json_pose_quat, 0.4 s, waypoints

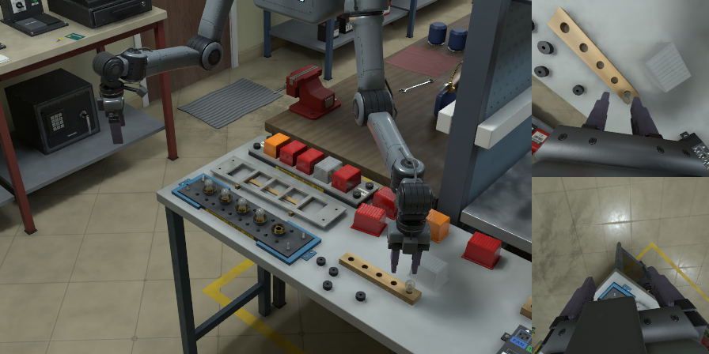R 540 -245 208, 0 0 -100, -63 -78 0, 94. L 349 643 91, 0 0 -100, -62 79 0, 39. Base. Camera 1418 1212 1154, -59 -58 -56, -69 72 -1
{"right": {"position": [0.540, -0.245, 0.208], "rotation": [0.001, 0.943, -0.332, 0.000], "gripper": 0.094}, "left": {"position": [0.349, 0.643, 0.091], "rotation": [0.002, 0.326, -0.945, 0.000], "gripper": 0.039}, "base": [0.000, 0.000, 0.000]}

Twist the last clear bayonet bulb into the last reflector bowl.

{"right": {"position": [0.540, -0.246, 0.208]}, "left": {"position": [0.346, 0.665, 0.079], "rotation": [0.001, 0.327, -0.945, -0.003]}}
